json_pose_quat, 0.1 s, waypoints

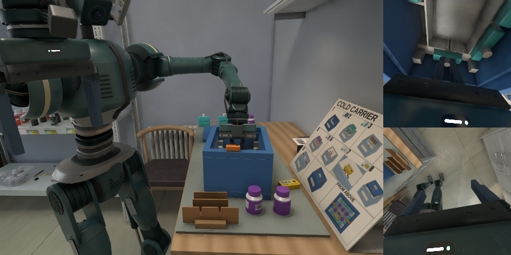R 354 -325 350, 0 0 -100, 0 -100 0, 110. L 462 127 113, 12 -36 -92, 96 28 1, 15. Base. Camera 676 -506 445, -48 82 -31, 87 49 -5
{"right": {"position": [0.354, -0.325, 0.350], "rotation": [0.000, -1.000, -0.001, 0.000], "gripper": 0.110}, "left": {"position": [0.462, 0.127, 0.113], "rotation": [0.159, 0.589, 0.784, -0.113], "gripper": 0.015}, "base": [0.000, 0.000, 0.000]}

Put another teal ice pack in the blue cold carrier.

{"left": {"position": [0.462, 0.127, 0.112], "rotation": [0.156, 0.587, 0.786, -0.112], "gripper": 0.025}}
